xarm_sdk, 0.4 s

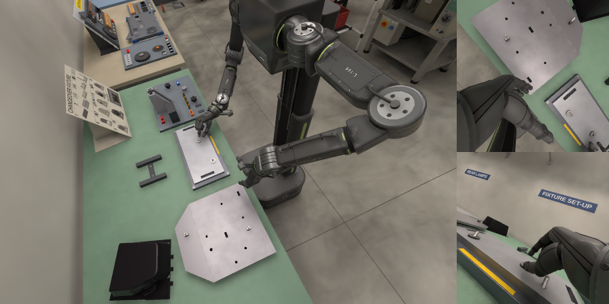R 421 26 936, 56 51 -65, 67 18 72, 6, tips 12 26 104, 13 53 106, 6 37 59, -8 35 53, -18 33 48. L 352 331 1021, 23 -84 -48, -17 -52 84, 81, tips 13 11 103, 17 -89 104, 3 -90 105, -11 -90 102, -24 -88 86. Base. Camera 469 699 1701, -13 -56 -82, -92 38 -11
right.set_servo_cartesian([420.8, 26.3, 936.1, 132.1, -13.8, 119.9])
right.set_gripper_position(65)
right.move_thumb(12.3, 26.0, 104.5)
right.move_index(13.0, 52.5, 105.7)
right.move_middle(5.5, 36.9, 59.5)
right.move_ring(-8.5, 35.1, 53.2)
right.move_little(-17.7, 32.7, 48.1)
left.set_servo_cartesian([351.5, 331.4, 1021.2, 120.1, -15.2, 6.8])
left.set_gripper_position(850)
left.move_thumb(12.7, 10.6, 103.2)
left.move_index(17.4, -89.0, 104.3)
left.move_middle(3.5, -89.8, 105.2)
left.move_ring(-10.6, -89.7, 102.2)
left.move_little(-23.7, -87.9, 85.7)
base.move(0.0, 0.0, 0.0)

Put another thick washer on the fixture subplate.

right.set_servo_cartesian([413.6, 26.0, 974.4, 132.1, -13.8, 120.0])
right.set_gripper_position(59)
right.move_thumb(12.3, 26.1, 104.5)
right.move_index(12.9, 51.8, 105.6)
right.move_middle(5.5, 36.8, 62.4)
right.move_ring(-8.4, 34.0, 55.0)
right.move_little(-17.7, 32.7, 50.1)
left.set_servo_cartesian([351.6, 331.5, 1021.2, 120.1, -15.2, 6.7])
left.move_thumb(12.6, 10.4, 103.3)
left.move_index(17.3, -89.1, 104.5)
left.move_middle(3.8, -89.2, 104.9)
left.move_ring(-10.1, -89.1, 102.6)
